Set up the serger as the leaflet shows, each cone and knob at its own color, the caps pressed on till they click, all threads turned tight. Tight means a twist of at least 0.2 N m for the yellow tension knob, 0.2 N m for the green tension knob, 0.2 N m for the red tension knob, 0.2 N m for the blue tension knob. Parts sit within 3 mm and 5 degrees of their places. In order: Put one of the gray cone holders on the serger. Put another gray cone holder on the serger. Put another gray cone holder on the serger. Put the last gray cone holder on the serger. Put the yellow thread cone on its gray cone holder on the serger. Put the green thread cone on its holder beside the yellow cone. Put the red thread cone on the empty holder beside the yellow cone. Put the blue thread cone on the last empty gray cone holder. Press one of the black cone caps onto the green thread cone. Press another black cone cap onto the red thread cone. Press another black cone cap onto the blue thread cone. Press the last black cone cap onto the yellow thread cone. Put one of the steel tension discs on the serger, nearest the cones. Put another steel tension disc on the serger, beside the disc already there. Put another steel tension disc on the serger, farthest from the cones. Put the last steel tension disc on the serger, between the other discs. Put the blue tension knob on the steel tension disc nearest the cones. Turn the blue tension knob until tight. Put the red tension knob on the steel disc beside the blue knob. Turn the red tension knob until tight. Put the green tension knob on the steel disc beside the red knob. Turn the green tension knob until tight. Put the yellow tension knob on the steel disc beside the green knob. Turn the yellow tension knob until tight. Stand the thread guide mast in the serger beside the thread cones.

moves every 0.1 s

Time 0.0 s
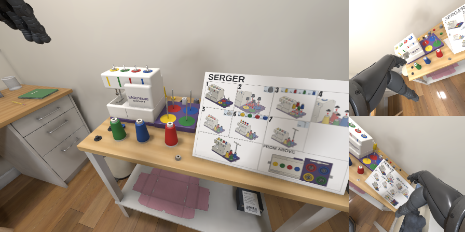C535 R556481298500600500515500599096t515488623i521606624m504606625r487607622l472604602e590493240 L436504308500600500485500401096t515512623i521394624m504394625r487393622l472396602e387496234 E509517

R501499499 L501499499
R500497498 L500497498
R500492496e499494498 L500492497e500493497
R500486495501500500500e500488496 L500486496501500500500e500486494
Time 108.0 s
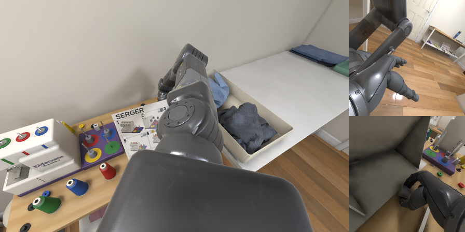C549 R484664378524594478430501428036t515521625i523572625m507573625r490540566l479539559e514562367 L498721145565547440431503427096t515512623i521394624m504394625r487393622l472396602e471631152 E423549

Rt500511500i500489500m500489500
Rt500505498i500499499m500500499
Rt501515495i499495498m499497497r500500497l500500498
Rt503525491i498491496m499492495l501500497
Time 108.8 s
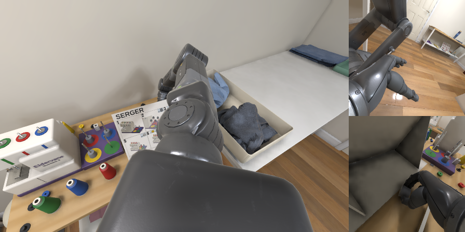C549 R484664378524594478430501428026t515527624i523569625m507567624r490540561l479540555e514562367 L498721145565547440431503427096t515512623i521394624m504394625r487393622l472396602e471631152 E423549

Ri499486497l500500498
Rr500501497l500500498
hold
R499497500r500501498l500501498
R499495500
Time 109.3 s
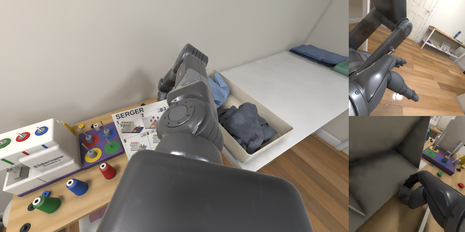C549 R484664378524594478430501428026t515527624i524569625m507567624r490541558l479540552e514562367 L498721145565547440431503427096t515512623i521394624m504394625r487393622l472396602e471631152 E423549

R499490499
R499486499m499490497r500501499l500501499
R499483500
R499482499
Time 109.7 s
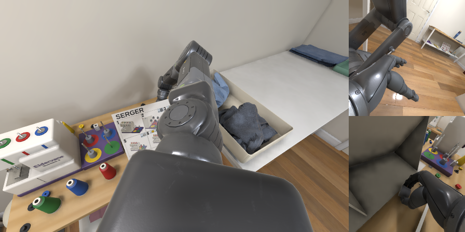C549 R484660378524594478430501428026t515527624i524569625m506567625r490542556l478542551e517560367 L498721145565547440431503427096t515512623i521394624m504394625r487393622l472396602e471631152 E423549

R499482499
R500483499
R499483500
R499484500
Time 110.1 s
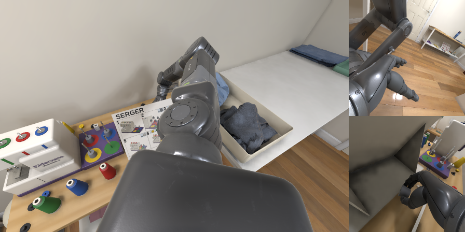C549 R484653378524594478430501428026t515527624i524569625m506567625r490542556l478542551e522557366 L498721145565547440431503427096t515512623i521394624m504394625r487393622l472396602e471631152 E423549

R498489499
R499495499
hold
hold
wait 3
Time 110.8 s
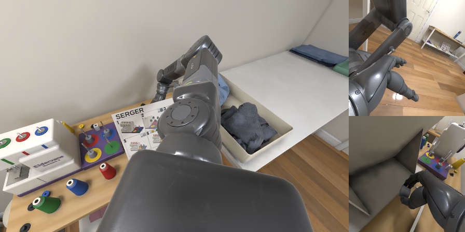C549 R484651378524594478430501428026t515527624i524569625m506567625r490542556l478542551e524556366 L498721145565547440431503427096t515512623i521394624m504394625r487393622l472396602e471631152 E423549

R499489499
R497478499
R490463497500499500500
R481455494500497500500
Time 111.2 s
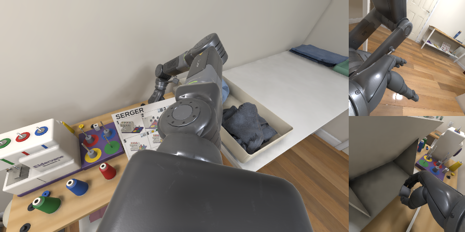C549 R482641377524594478431501428026t515527624i524569625m506567625r490542556l478542551e528554365 L498721145565547440431503427096t515512623i521394624m504394625r487393622l472396602e471631152 E423549

R471452492500495500500
R463455490500494500500
R459459488499494500500
R457461488499494499500
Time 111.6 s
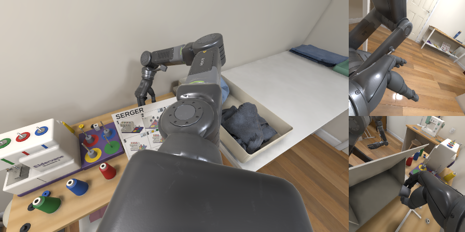C549 R468624374526594480437500423026t515527624i524569625m506567625r490542556l478542551e528553365 L498721145565547440431503427096t515512623i521394624m504394625r487393622l472396602e471631152 E423549

R456461487500493499500
R456462486500493500500
R456462484500492500500
R457462482500492500500
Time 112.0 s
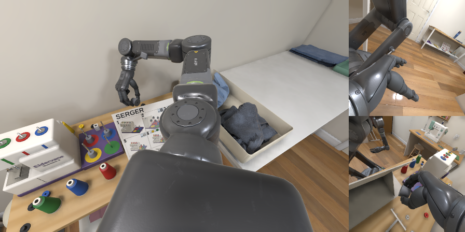C549 R451609369528594482445501416026t515527624i524569625m506567625r490542556l478542551e518554367 L498721145565547440431503427096t515512623i521394624m504394625r487393622l472396602e471631152 E423549

R459462479500492500500
R461462476500492500500
R463461474500492500500
R465461471500492500500
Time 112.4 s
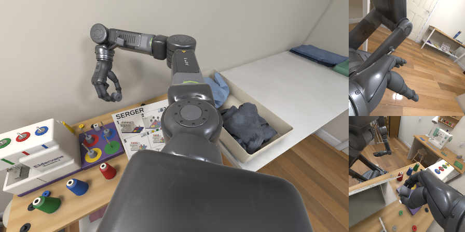C549 R437594360530594486455501411026t515527624i524569625m506567625r490542556l478542551e505554368 L498721145565547440431503427096t515512623i521394624m504394625r487393622l472396602e471631152 E423549

R467462469500492500500
R469463467499492500500
R470462465499493500500
R472463463500493500500
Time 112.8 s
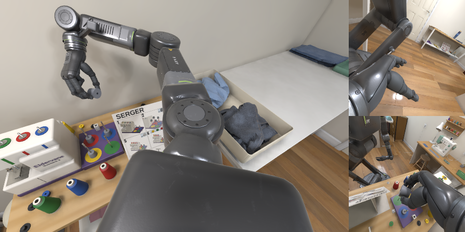C549 R425580347531594488464500407026t515527624i524569625m506567625r490542556l478542551e491552366 L499721145565547440431503427096t515512623i521394624m504394625r487393622l472396602e472631152 E423549

R474463461500493499500
R475463460500494499500
R475463460500494500500e465483486
R476465463500495500500
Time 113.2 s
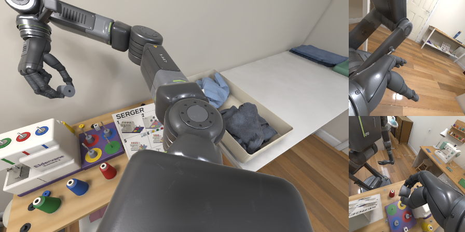C549 R416565332532594492473501404026t515527624i524569625m506567625r490542556l478542551e477547362 L499721145565547440431503427096t515512623i521394624m504394625r487393622l472396602e472631152 E423549

R481472470500496500500
R487480479t501523492i498485495r499501499
R493490489500499500500
hold
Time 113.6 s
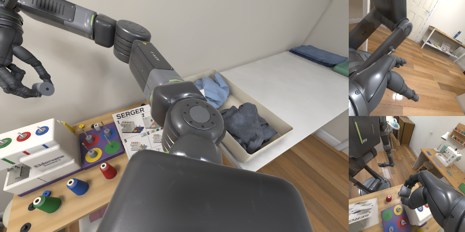C549 R411559325533594492475501403026t514527624i523568625m506567625r490543556l478542551e468543358 L499721145565547440431503427096t515512623i521394624m504394625r487393622l472396602e472631153 E423549

R500499500
hold
Rt504524492i499487496
hold
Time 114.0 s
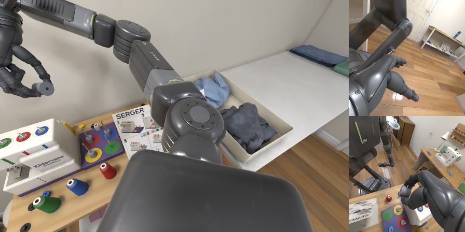C549 R411559325533594492475501403026t514527624i524568625m506567625r490543556l478542551e468543358 L499721145565547440431503427096t515512623i521394624m504394625r487393622l472396602e472631152 E423549

B500500501
B502501509
B505502524
B508504542
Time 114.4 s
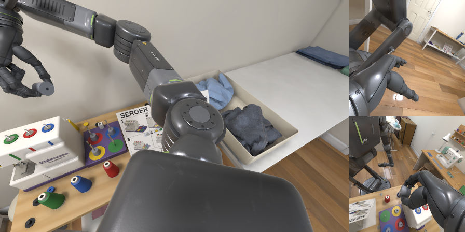C549 R411558325532594492475501403026t514527624i524568625m506567625r490543556l478542551e470543358 L498721145565547440431503427096t515512623i521394624m504394625r487393622l472396602e470631153 E423549

B511506556
B513507565
B514507569
B513507567
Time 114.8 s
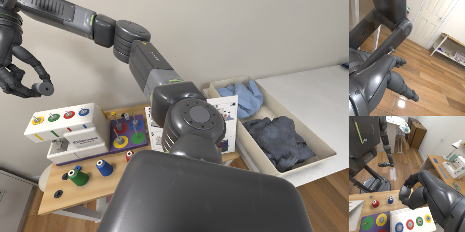C549 R411559325533594492475501403026t514527624i524568625m506567625r490543556l478542551e472543358 L499721145565547440431503427096t515512623i521394624m504394625r487393622l472396602e471631153 E423549

B511507559
B509505548
B506503532
Rt504523493i498486496 B503501515
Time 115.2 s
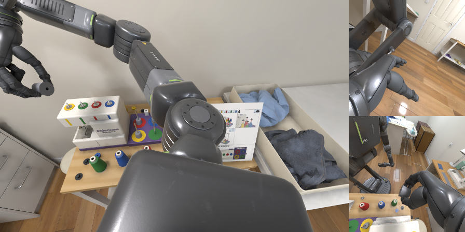C549 R411559325533594493475501403026t514527624i524568625m506567625r490543556l478542551e469543358 L499721145565547440431503427096t515512623i521394624m504394625r487393622l472396602e472631153 E423549

hold
hold
hold
hold
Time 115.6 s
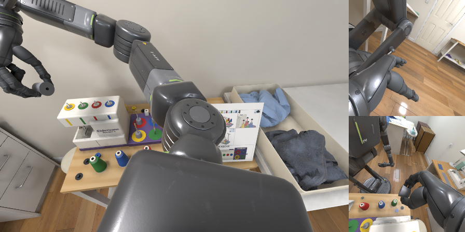C549 R411559325532594492475501403026t515526624i524568625m506567625r490543556l478542551e468543357 L498721145565547440431503427096t515512623i521394624m504394625r487393622l472396602e471631152 E423549

hold
hold
R499503499e496512499 L500503500e501504501
R499511500e491529498 L501510500e503512501
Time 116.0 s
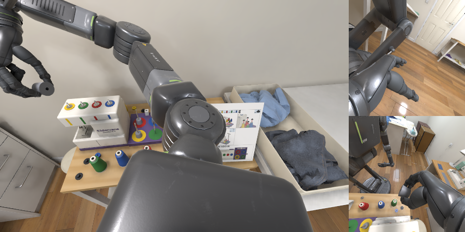C549 R411559325532594492475501403026t515526624i524568625m506567625r490543556l478542551e468543358 L499722145565547440431503427096t515512623i521394624m504394625r487393622l472396602e472630153 E423549

R499520500e488543497 L501519500e503520503
R499527500e490545498 L501526499e498526508
R499528499500500499500e493539500 L500528499e495527511
R499525499e496531501 L500525500e498525506
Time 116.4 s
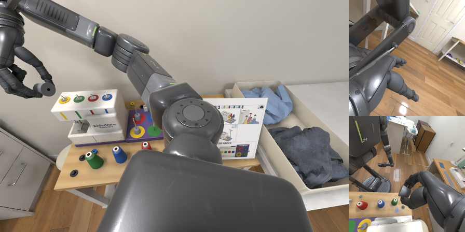C549 R413561325533594492475501403026t515526624i524568625m506567625r490543556l478542551e466551356 L501723144565547440431503427096t515512623i521394624m504394625r487393622l472396602e473631155 E423549

R499521499e497525502 L500521499e502523499
R500521499e499524503 L501521500e501522499
R500519500e499523503 L500520499e501522497
R500519500e498523503 L499520500500500500500e501522498
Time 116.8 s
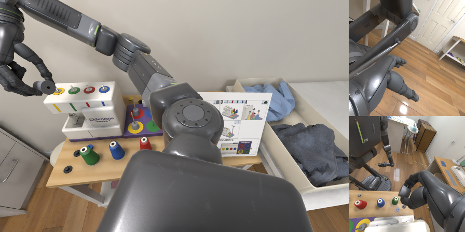C549 R416561324533594492475501403026t515526624i524568625m506567625r490543556l478542551e469552357 L504723144565547440431503427096t515512623i521394624m504394625r487393622l472396602e476631155 E423549

R500518499e498523503 L499519499e504522495
R500515499e497522503 L498517500e508521490
R501508499e497516503 L498511500e511515486
R501501499500500501500 Le508507491
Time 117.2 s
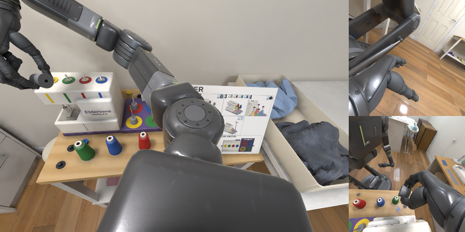C549 R420557323533594492475501403026t515526624i524568625m506567625r490543556l478542551e471552357 L508720143565547440431503427096t515512623i521394624m504394625r487393622l472396602e483630150 E423549

hold
hold
hold
hold
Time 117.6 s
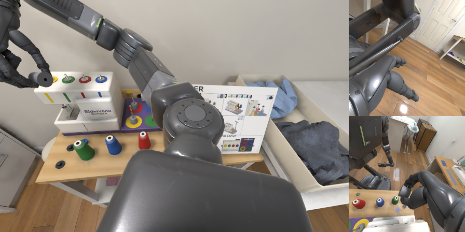C549 R420557323532594492475501403026t515526624i524568625m506567625r490543556l478542551e471553357 L507720143565547440431503427096t515512623i521394624m504394625r487393622l472396602e484631150 E423549

R504501508501503501500e512497506
R509502518501508502500e524495512
R517504530501513504500e538499517
R522506537502517506500e549502519
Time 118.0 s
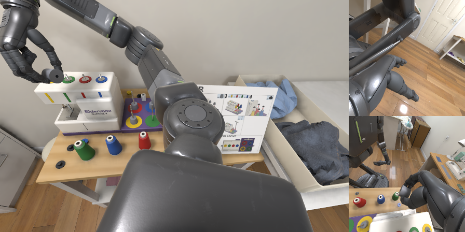C549 R424559331528596490464501407026t515526624i524568625m506567625r490543556l478542551e479552361 L507720143565547440431503427096t515512623i521394624m504394625r487393622l472396602e483631150 E423549

R524506540503520506500e554502517
R523506538503520506500
R523504535504520506500
R523506532504520506500
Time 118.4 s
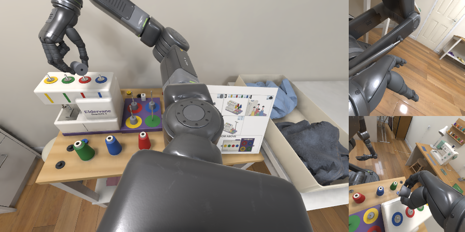C549 R433561346516598488440501420026t515526624i524568625m506567625r490543556l478542551e500553366 L507720143565547440431503427096t515512623i521394624m504394625r487393622l472396602e483631150 E423549

R522505529505520505500
R521505528505520505500
R521504526505520504500
R522505526506520504500
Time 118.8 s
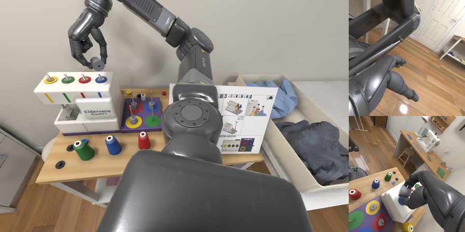C549 R442564357507599492420501440026t515526624i524568625m506567625r490543556l478542551e520551366 L507720143565547440431503427096t515512623i521394624m504394625r487393622l472396602e483631150 E423549

R522505524506520504500
R521505524506520504500
R521504522506520503500
R521505521507520502500e539496486
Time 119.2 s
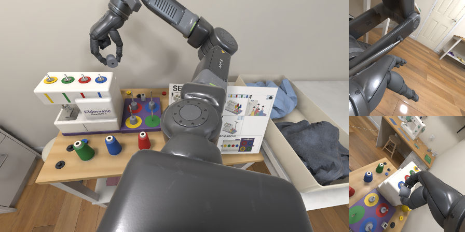C549 R450566367501600499407501464026t515526624i523568625m506567625r490543556l478542551e537549362 L507720143565547440431503427096t515512623i521394624m504394625r487393622l472396602e483631150 E423549

R522505520507520502500
R522505518507520502500
R522505518507520501500
R522505517507520500500
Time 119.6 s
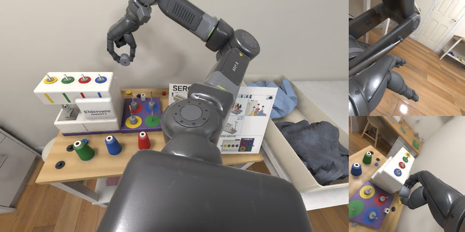C549 R459568375500600508400501491026t515526624i523568625m506567625r490543556l478542551e550547356 L507720143565547440431503427096t515512623i521394624m504394625r487393622l472396602e482631150 E423549

R522504516507520500500
R522504514507519500500
R523505514507520499500
R523505513507520499500t502523493i498485496m500491497
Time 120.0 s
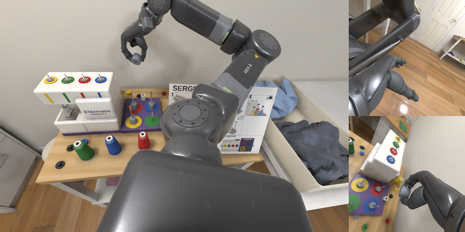C549 R469570381504598517402501518026t515526624i523568625m506567625r490543556l478542551e560544349 L507720143565547440431503427096t515512623i521394624m504394625r487393622l472396602e482631150 E423549

R523505512507520498500e519495483
R523504511507520498500e517495484
R524505510507520497500e514493485
R524504508507520497500e513491485
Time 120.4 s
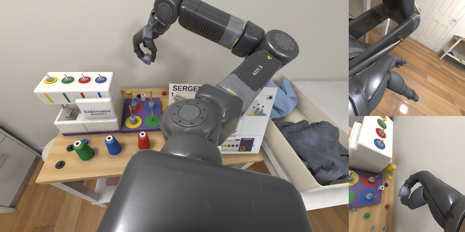C549 R479572386512596524410500544026t515526624i523568625m507567625r490543556l478542551e567541343 L507720143565547440431503427096t515512623i521394624m504394625r487393622l472396602e482631150 E423549

R524505507506520496500
R525505506506520496500
R525505506506520495500
R526505505506520495500
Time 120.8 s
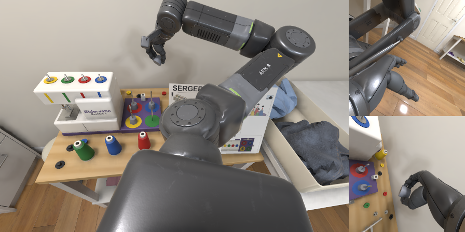C549 R490574389524593527426500567026t515526624i523568625m507567625r490543556l478542551e570537338 L507720143565547440431503427096t515512623i521394624m504394625r487393622l472396602e483631150 E423549

R525505503505520495500
R525505503505520495500
R525505502504520494500
R525506502504520494500e499493498
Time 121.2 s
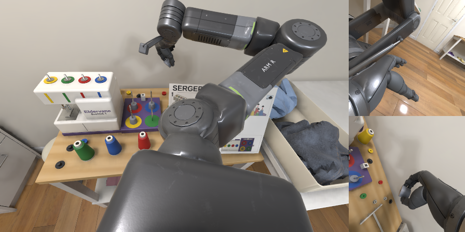C549 R501577390538590524446500584026t515526624i523568625m507567625r490543556l478542551e571533336 L507720143565547440431503427096t515512623i521394624m504394625r487393622l472396602e483631150 E423549

R526506501503520494500e498494500
R526507500503520493500
R526506499503520493500
R526508499502520493500
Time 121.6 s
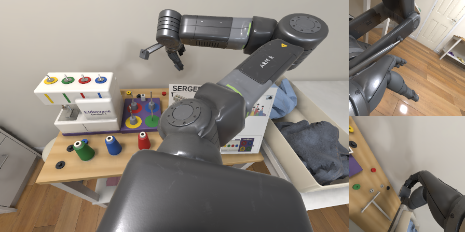C549 R512580390550585515471500596026t515526624i523568625m507567625r490543556l478542551e570531336 L507720143565546440431503427096t515512623i521394624m504394625r487393622l472396602e482631151 E423549

R526507499502520493500e493486501
R527508498501520492500
R527508497501520492500
R527509497500520493500
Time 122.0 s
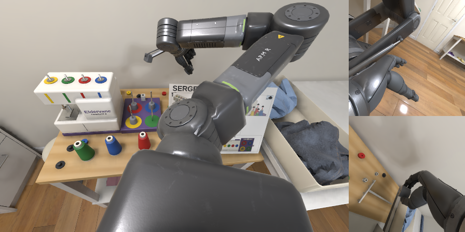C549 R524583389561580501498500600026t515526624i523568625m507567625r490543556l478542551e567526337 L507720143565547440431503427096t515512623i521394624m504394625r487393622l472396602e482631151 E423549

R527510497500520493500
R527511496499520493500e491491504
R528512495499520493500e485484504
R526512495499519493500e483478503
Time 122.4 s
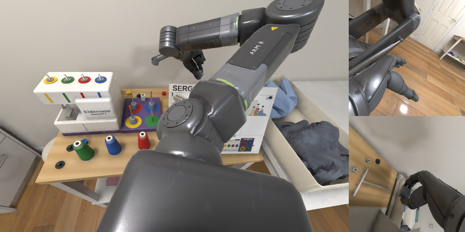C549 R535588387565574483526500597026t515526624i523568625m507567625r490543556l478542551e563522339 L507720143565547440431503427096t515512623i521394624m504394625r487393622l472396602e482631150 E423549

R517508497499513495500e487484503
hold
R500499499
hold
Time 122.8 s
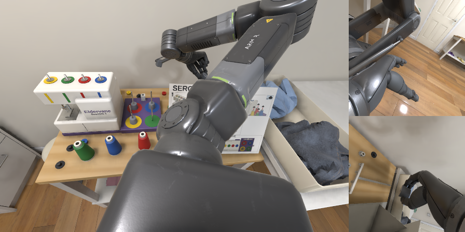C549 R539589386566572477533500594026t515526624i523568625m507567625r490543556l478542551e560518340 L507720143565547440431503427096t515512623i521394624m504394625r487393622l472396602e482631150 E423549

hold
R509506498499507498500e496498503
R521513496498515496500e488494506
R528519494497520494500e483493510
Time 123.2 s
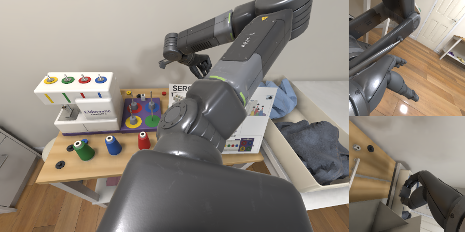C549 R544593385565569467545500589026t515526624i523568625m507567625r490543556l478542551e558517341 L507720143565547440431503427096t515512623i521394624m504394625r487393622l472396602e482631150 E423549

R528521494497520494500e480494512
R528524493497520494500e483502514
R527527493496520494500
R525531493496520494500
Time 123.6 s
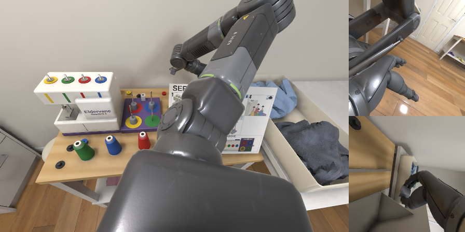C549 R555603382558562447568500574026t515526624i523568625m507567625r490543556l478542551e551518346 L507720143565547440431503428096t515512623i521394624m504394625r487393622l472396602e482631150 E423549

R522535494495520495500
R517542496495520495500
R512544497495519496500
R507539498497514497500
